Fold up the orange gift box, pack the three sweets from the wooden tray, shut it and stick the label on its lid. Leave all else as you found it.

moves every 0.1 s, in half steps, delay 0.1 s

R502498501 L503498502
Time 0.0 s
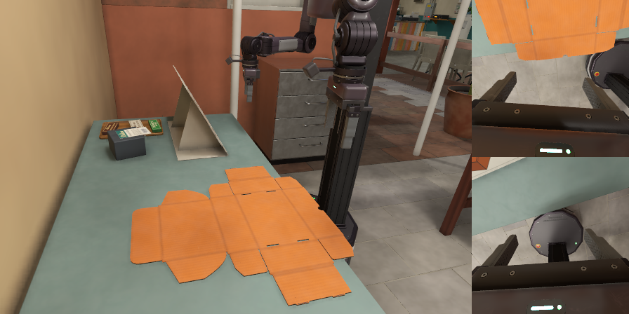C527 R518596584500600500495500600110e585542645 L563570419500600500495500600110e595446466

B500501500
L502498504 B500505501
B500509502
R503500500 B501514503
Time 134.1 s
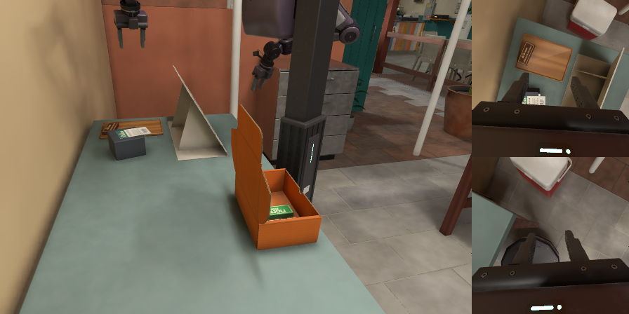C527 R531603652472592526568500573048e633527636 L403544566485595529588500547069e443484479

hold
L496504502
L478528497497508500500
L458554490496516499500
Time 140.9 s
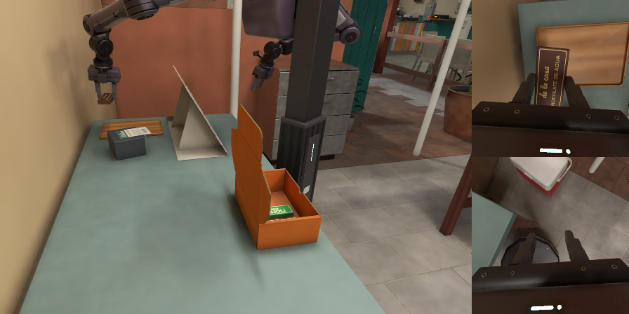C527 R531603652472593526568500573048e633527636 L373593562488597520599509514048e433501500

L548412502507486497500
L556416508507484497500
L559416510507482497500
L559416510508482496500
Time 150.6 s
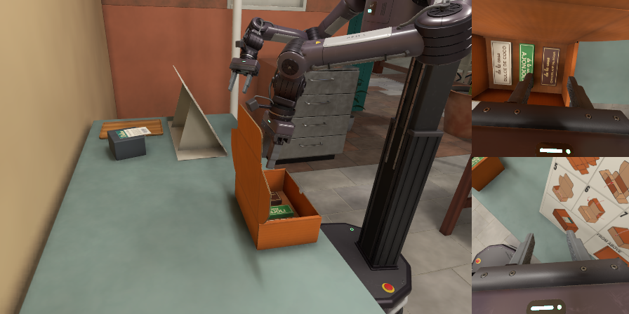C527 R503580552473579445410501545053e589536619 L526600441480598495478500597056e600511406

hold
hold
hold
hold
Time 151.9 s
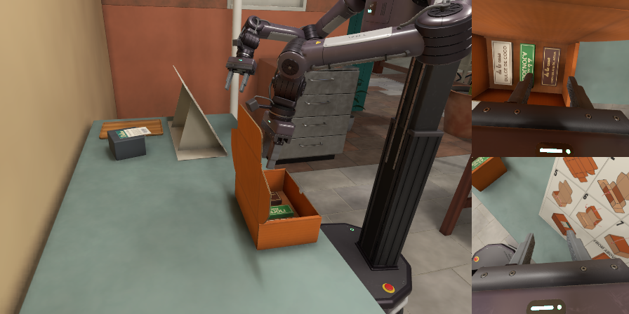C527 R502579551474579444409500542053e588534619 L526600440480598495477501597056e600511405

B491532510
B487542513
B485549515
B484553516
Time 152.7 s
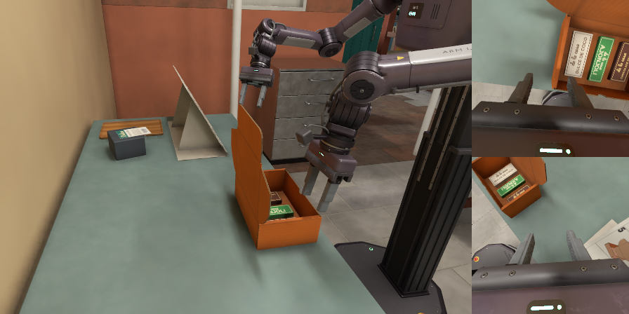C527 R517579499479579442406500534053e595534577 L550600390481598493469500595056e626511365

B487545514
B489536511
B492527508
B495516505
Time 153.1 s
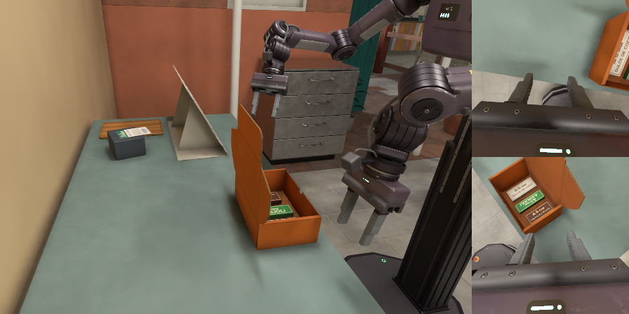C527 R526579475481579442405500531053e601534555 L563600368481598493465500594056e640511345

B498506502
hold
hold
hold
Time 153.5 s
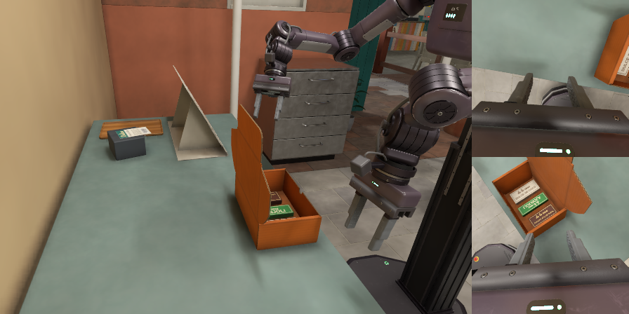C527 R526579473482579441405500530053e602534551 L565600366481598493465500594056e643511341

hold
hold
hold
hold
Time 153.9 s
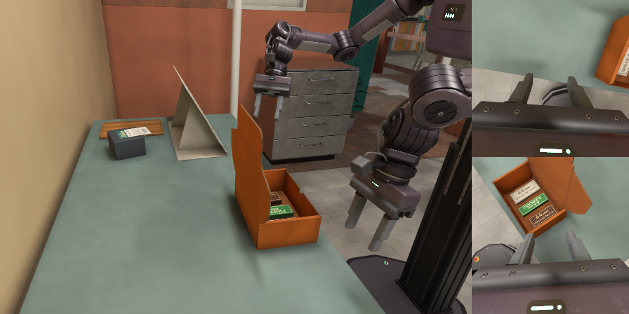C527 R527579472482579441405500530053e602534551 L565600365481598493465500594056e644511341

hold
hold
hold
Le503518507
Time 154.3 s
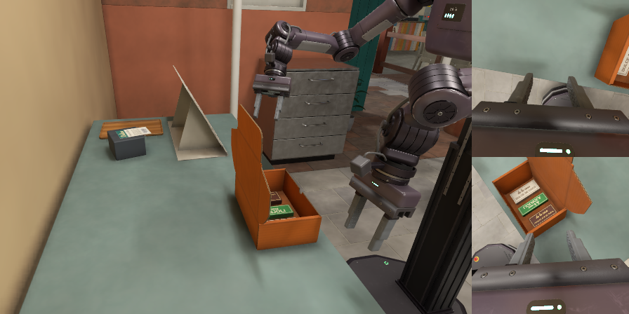C527 R526579472482579441405500530053e602534551 L565600365481598493465500594056e644511341

Le508534513
Le510542517
Le510540517
Le509538519
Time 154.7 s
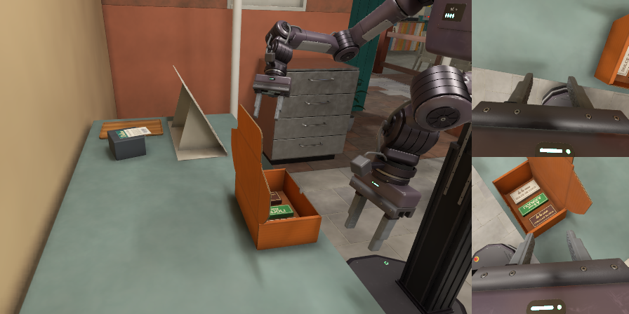C527 R527579472482579441405500530053e602534551 L565600365481598493465500594056e646517343

Le507540522
Le507542525
Le507542527
Le505540531
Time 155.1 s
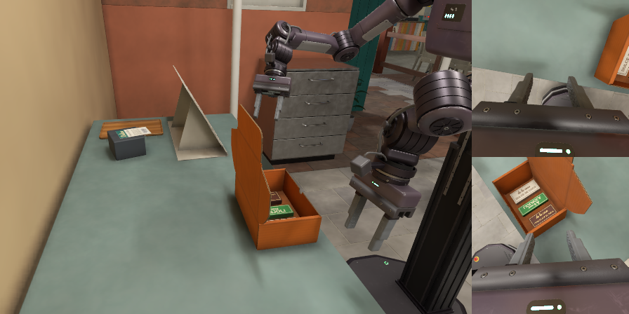C527 R527579472482579441405500530053e602534551 L565600365481598493465500594056e649525347

Le504540532
Le502540536
Le501532530
hold
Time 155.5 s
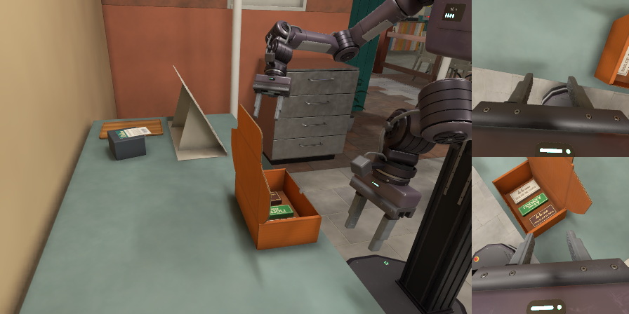C527 R527579472482579441405500530053e602534551 L565600365481598493465500594056e651534353

hold
R497496500 L500496500499502502496
R469486492 L489486505500514507500e498488489
R440474484 L477474511501526513500e503478478
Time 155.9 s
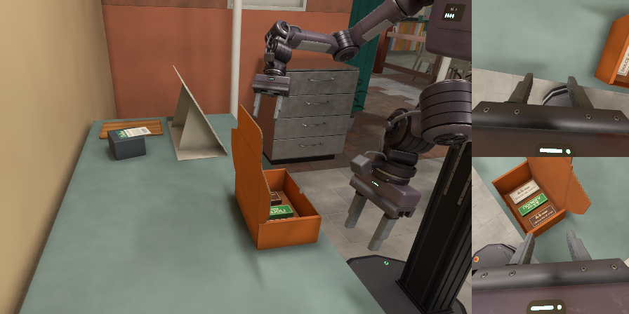C527 R525579472482579441405500530053e602534551 L565600366480598493467500594056e651536355

R432462481 L472468512498530516496e505480479
R436466484e440452464 L474466513500532517500
R445504488e453460466 L477464515501532516500
R456542493 L478462514500532517500
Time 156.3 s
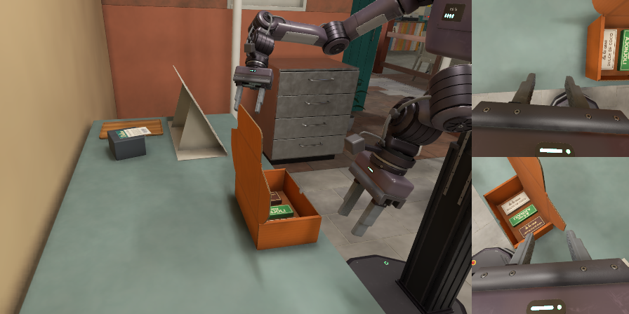C527 R510573468482579441405500530053e590527542 L558593368467595499490498599049e653532350

R477538498 L478464514500532517500
L479464512500532514500
L480462515500532517497
R504498501502500501500 L480462515500532517500
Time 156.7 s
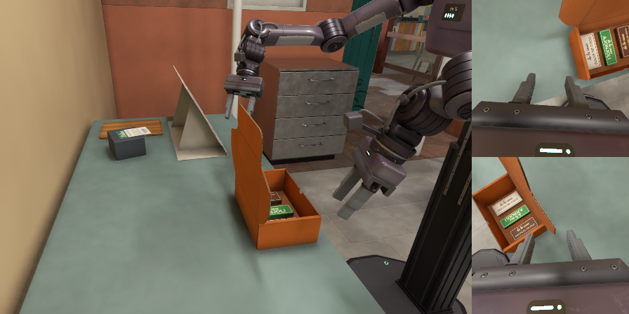C527 R505579467482579441405500530053e586524537 L553585371457590508516498599049e655529348

L481464513500532517500
L478464514501532516500
L478464514500532514500
L478462514498530516500
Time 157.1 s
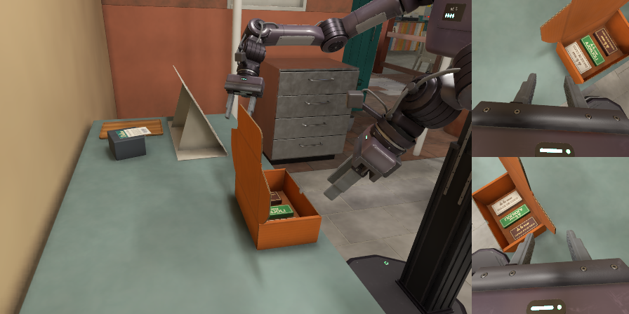C527 R505579467482579442405500530053e586524537 L548577374450584520540502592046e656527346

L480464515500530517500
L480466515500532517500
L480468515501532516500
L477468518501532516500
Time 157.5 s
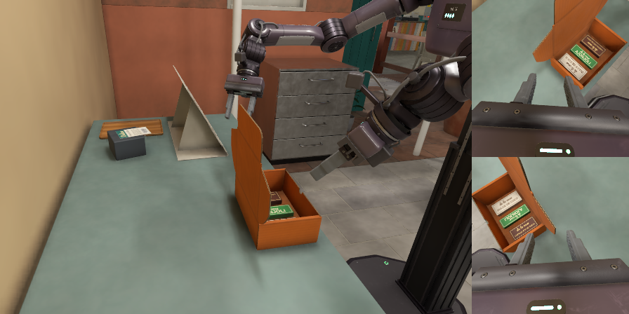C527 R505579467482579442405500530053e586524537 L542570377446578533560508579046e654525345

L477472518498532516500
L477474518498532516500
L474474519501532516500
L472474519501532516500
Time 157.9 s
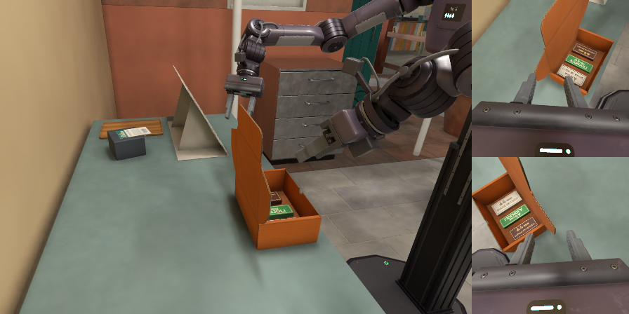C527 R505579467482579442405500530053e586524537 L536564381447571546577517562046e648524346

L473478520500530517500
L472482519498530516500
L470482521500532514500
L470482521500532514500
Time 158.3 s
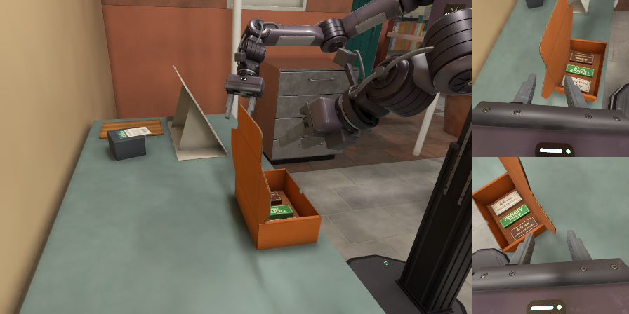C527 R505579467482579442405500530053e586524537 L529559385452565559587527542046e639521348

L472484522498532516500e437456516
L474482519498530516500e440450519
L486486510500516510500e458468514
L499494504500504503500
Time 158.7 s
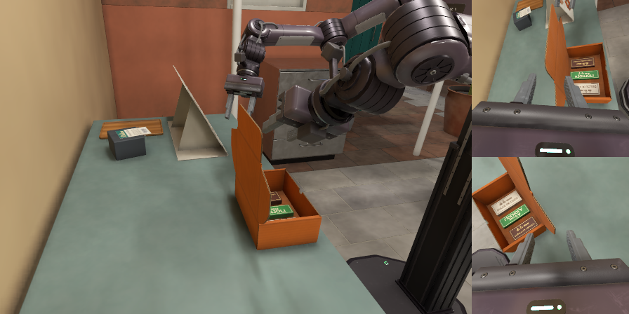C527 R505579467482579442405500530053e586524537 L523556388459560569590537521046e626513352

hold
R504498501
hold
hold
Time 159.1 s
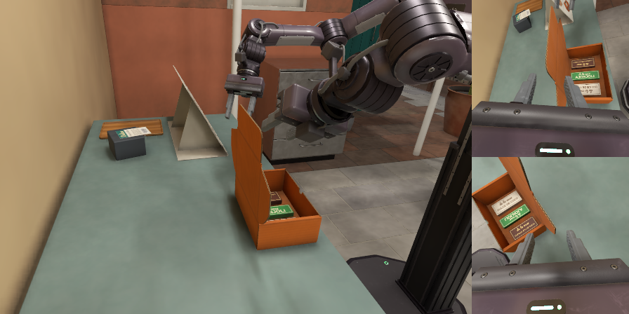C527 R505579467482579442405500530053e586525538 L523556388459560569590538521046e625512352

hold
L505498503
hold
hold
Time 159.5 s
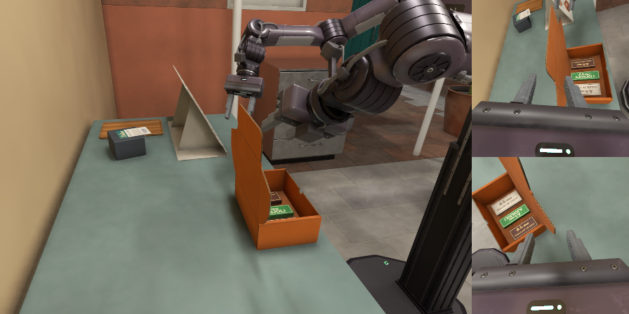C527 R505579467482579442405500530053e586525537 L523556389459560569590537521046e625512352

hold
hold
R499524484 L494514523
R496546468 L484530540
R493548465 L479538544
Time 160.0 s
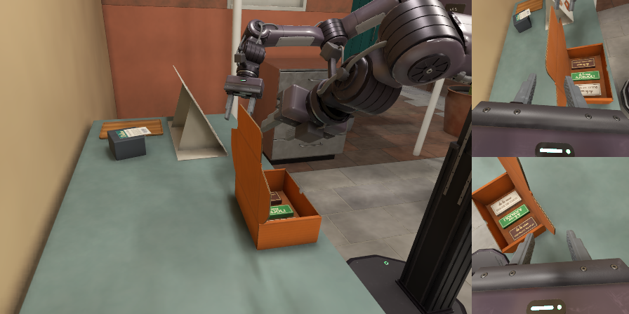C527 R505581466482579442404500530053e586525536 L522557390459560569590538521046e624512353

R492538470 L479536544
R494534474 L481536543
R499532477500500500460 L484532540500500500460
R509518487499500502460 L499518526500500500460
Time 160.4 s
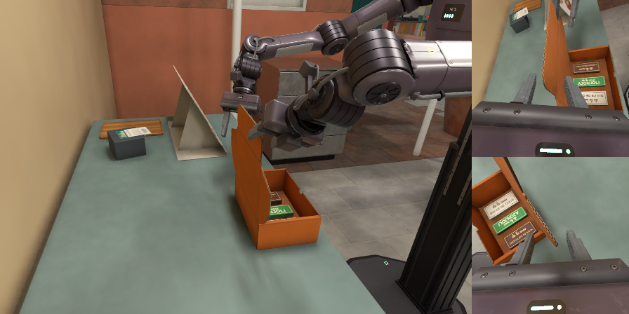C527 R502591458482579441404500530053e584525527 L516566400460560569590537521046e619515360

R518502496499500502460 L511506513499500502460
R526496501 L519502504
R527496500500502500460 L519500504500500500460
R524500500500500500464 L517502504500500500473
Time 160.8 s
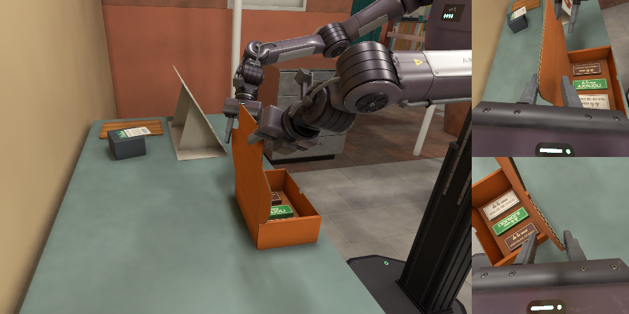C527 R505594456482579441404500530036e586528528 L517569403460560569590538520027e620517360

R521500498 L514502505
R514500498
R507498500 L503496502502498504500
L508500503500500517500
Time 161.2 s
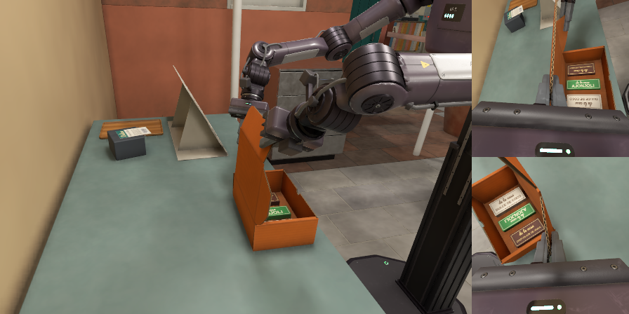C527 R509594456481579442404499529003e588530531 L519570404460561569591537520003e621518359

L510504503496500529500
L512504504494500535500
L512506504494500535500
L510506503494500535500
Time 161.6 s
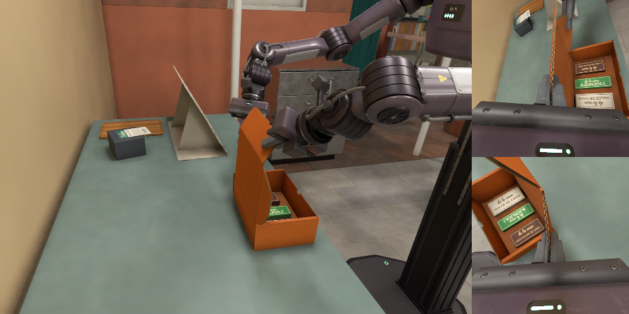C527 R509594456480579442404497529003e589530531 L520571404450555566583553518002e631524356

L510506503494500535500
L510508503494502535500
L509508501493502537500
L509510501493502537500
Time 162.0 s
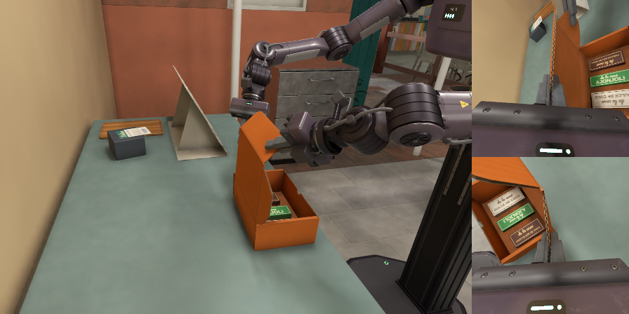C527 R509594456480579442404497529003e588530531 L522572405436544563566574514002e641530354

L509510501494502535500
L509510501493500534500
L508510503493500534500
L506512502493502534500
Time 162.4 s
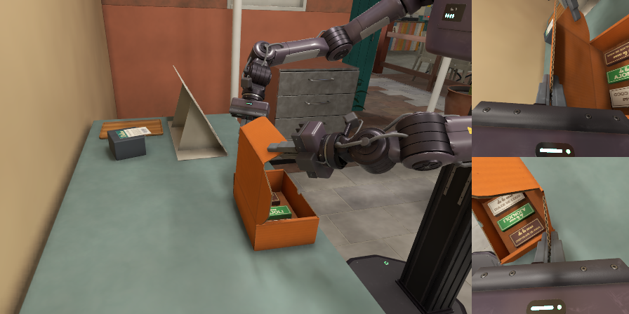C527 R509594456480579442404497529003e588530531 L523574405426529561543590509002e649534354

L506512502493502534500
L506512502493502534500
L506514502493502534500
L506514502493502534500
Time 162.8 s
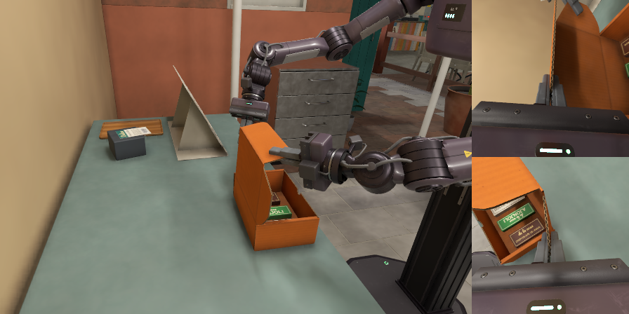C527 R509594456481579442404498529003e588530531 L524575405421512560517598504002e651538357

L506514502492500531500
L503514502492500531500
L502514501493502534500
L502516501491500533500
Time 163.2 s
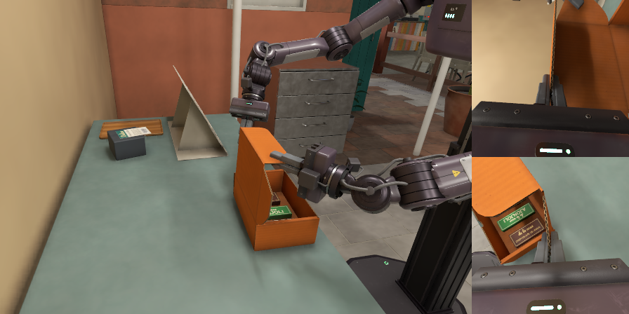C527 R509594456481579442404498529003e588530531 L524578405420494560491600498002e649542362

L503514502492500529500
L503512502496500517500
L506506502499500502534
L507500500503500485500
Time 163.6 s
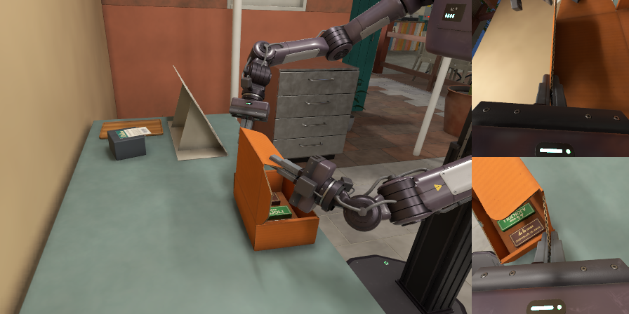C527 R509594456481579442404498529003e588530531 L524579405423480561469595493002e644544368

L510492497506500470500
L511488495508502464500
L510484493508502464500
L511484495508502464500
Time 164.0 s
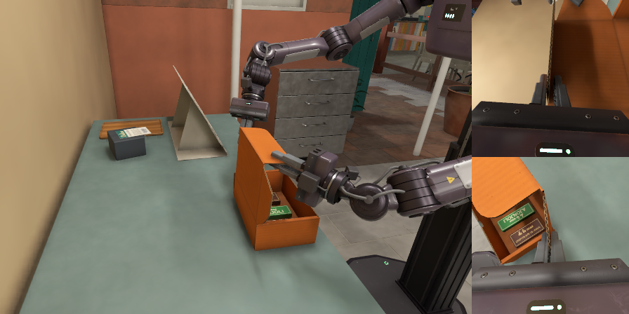C527 R509594456481579442404498529003e588530531 L525577404421491560487599497018e649542363

L511482495507500466512
L513482492507500466500
L516480487507500466500
L520476482507500466500
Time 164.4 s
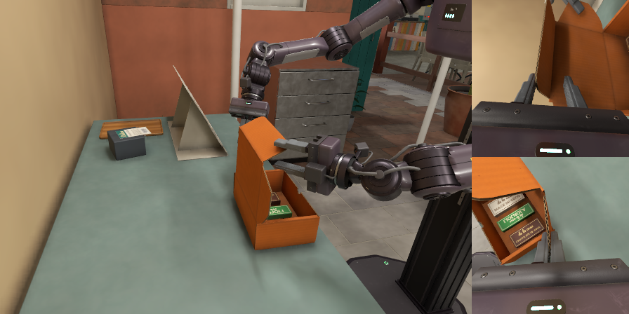C527 R509594456481579442404499529002e588530531 L527574403421510560515599504044e654538356

L523476477507500466500
L521478473507500466500
L519480474510498465508
L512488477509494467500
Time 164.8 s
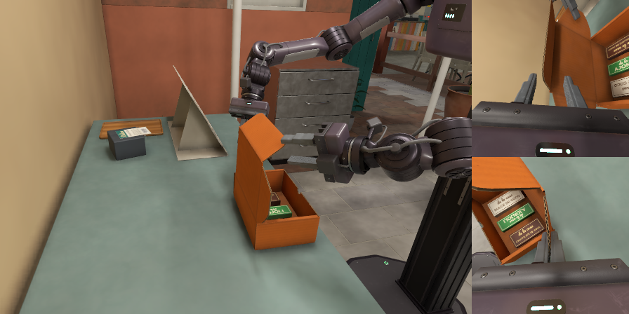C527 R509594456481579442404499529002e588530531 L531569397425527561540591509044e657531349

L506494477509490467500
L502500480510486468500
L500504480509486470500
L497506480508484471500
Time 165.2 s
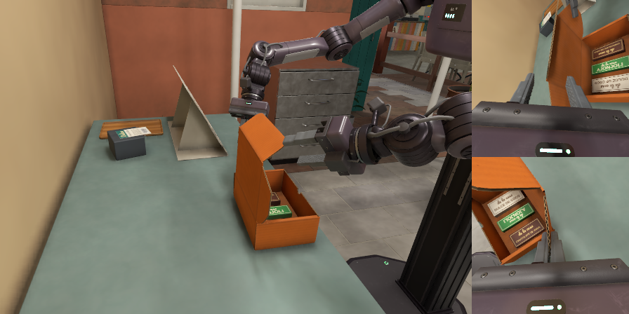C527 R509594456481579442404499529002e588530531 L533568392430541558561576520052e657527346

L497508480508482471500
L498510479509484470500
L498508479509484470500
L497508480509482470500
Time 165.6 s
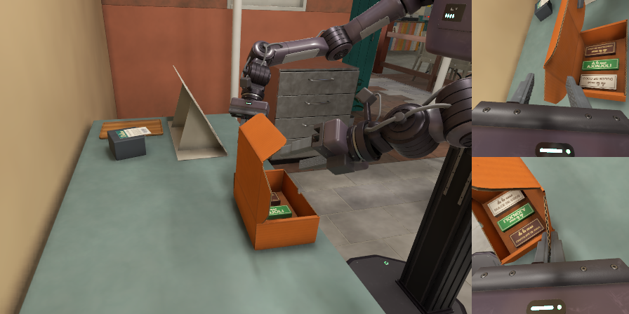C527 R509594456481579442404499529002e588530531 L532570387433553553573559534052e653526346

L497508480509482470500
L497508480506484470500
L498508482506484470500
L498510482509482470500
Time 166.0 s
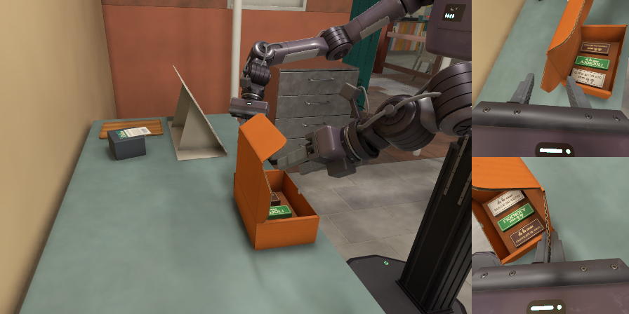C527 R509594456481579442404499529002e588530531 L530573382440564548579538548052e647525347

L497512480509482470500
L496512485509484470500
L494516488508484471500
L486528500507484473500
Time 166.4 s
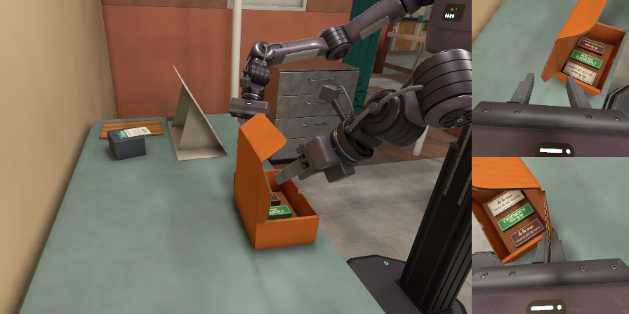C527 R509594456481579442404499529002e588530531 L529575377450573546578515560052e638522349

L477542511506488477500
L471550524504494488500
L471552531
L474550533
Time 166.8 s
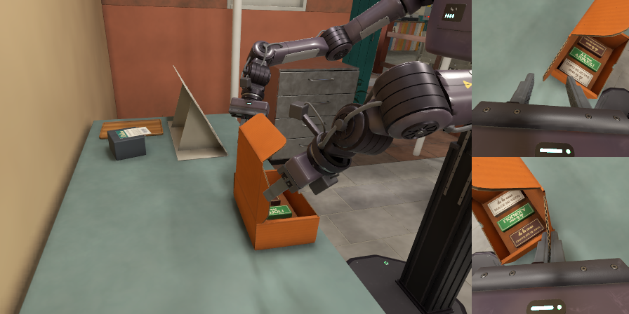C527 R509594456481579442404499529002e588530531 L524584379458578546574500567052e626521357

L480542528497498500460
L498526520497498500460
L512506514499500502460
L520498510
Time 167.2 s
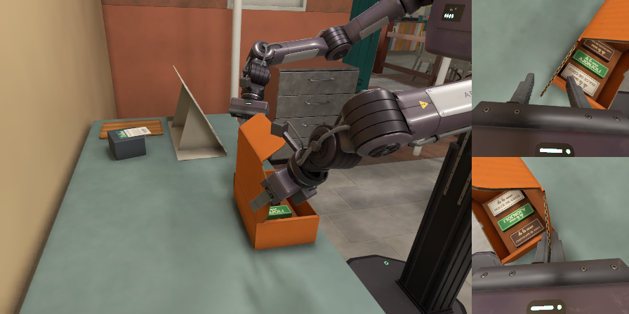C527 R509594456481579442404499529002e588530531 L519594385458579545573500568052e621522363

L523498509502500501461
L522500513
L518498513500500500500
L510498510
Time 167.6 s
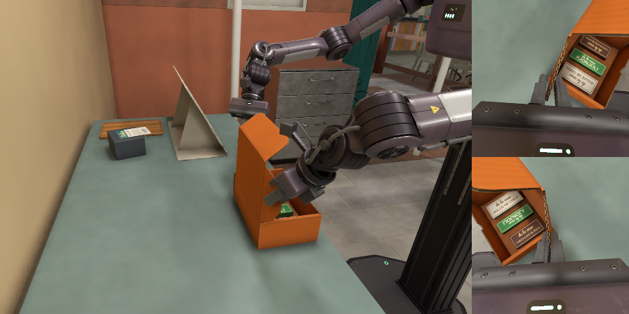C527 R509594456481579442404499530002e588530531 L524594386458579545574500568012e626525361

hold
hold
R508500499497516500500 L507498507501484498500
R513500495497532500500 L509498511501468498500
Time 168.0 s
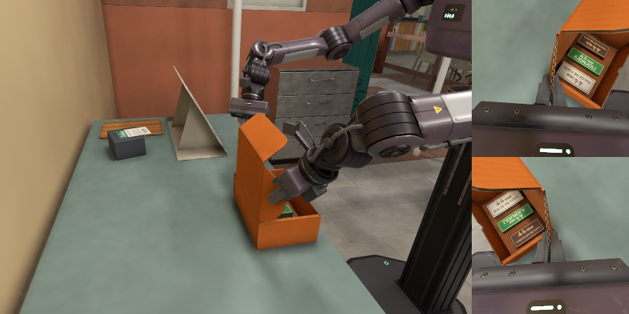C527 R509594456482579442404499529002e588530531 L524594387458579545574501568003e628526360

R515500493497538500500 L512498514503462500500
R515500493497538500500 L510498514502462497500
R513500492497536500500 L505498513502464497500
R510502490497536500500 L505500513502464497500
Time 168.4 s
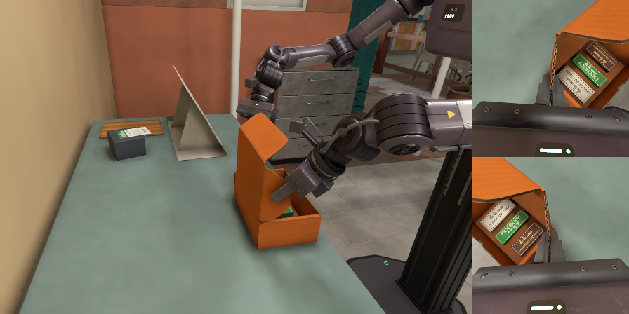C527 R511594455466579449416499554002e597537535 L526594389447579532553501585003e638533358

R508502489499536502500 L505500513504464498500
R508502489499536502500 L504500515502464497500
R508502489499536502500 L503500517502464497500
R508502489499536502500 L503500517502464497500
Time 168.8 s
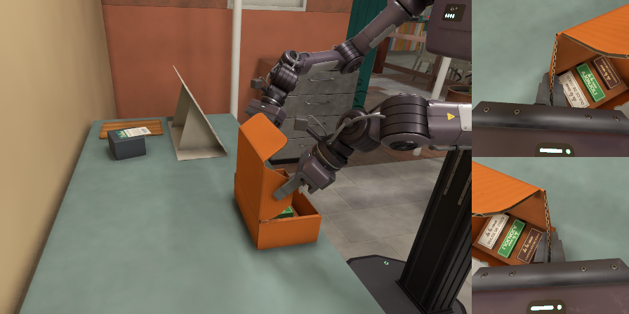C527 R513594453454579460435500576002e602542535 L527594391440578516526501596003e643538360

R508502489499536502500 L501500516502464497500
R506504487499536502500 L501500516502464497500
R504504488499536502500 L500500517502464497500
R504504488499536502500 L498500516502466497500
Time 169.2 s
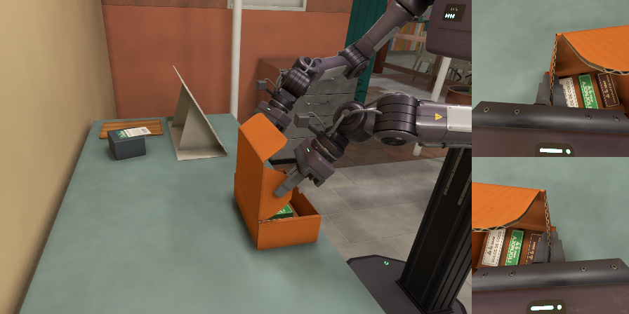C527 R515594451445579475459500591002e605546531 L527594394437578498497501600003e645542365

R504504488500536503500 L498500516502466497500
R505504489499532504500 L498500516503468500500
R511510495496520517500 L507504515499482512500
R518516503494506530500 L517508514495496524500
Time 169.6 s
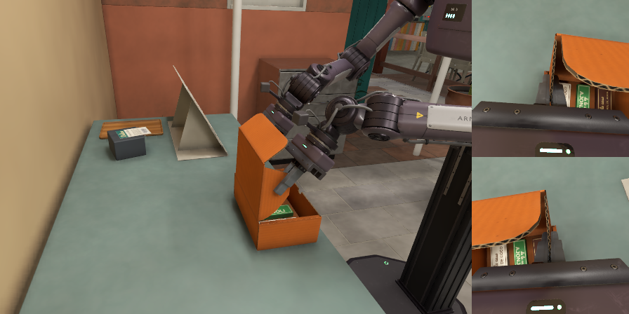C527 R516594448439579491486500599002e604545525 L527595396439577481470500595003e642543369

R525520506493498534500 L524510515494502530500
R524520507493498534500 L524510515495502528500e498482479
R521522505493500534500 L521514512494502530500
R519524504493500534500e485492487 L519516511494502530500
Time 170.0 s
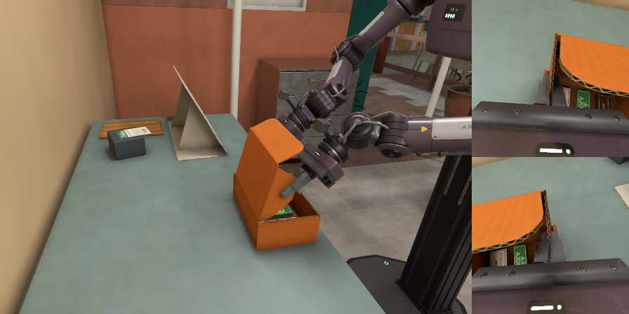C527 R520597449422562489489503599002e600541533 L531598397424560475467498594003e643539362

R518526506496498534500 L519518511494502530500
R518526506494498533500 L519518511494502530500
R518526506494500533500 L517520510494502530500
R517528504494502533500 L516520509495502528500
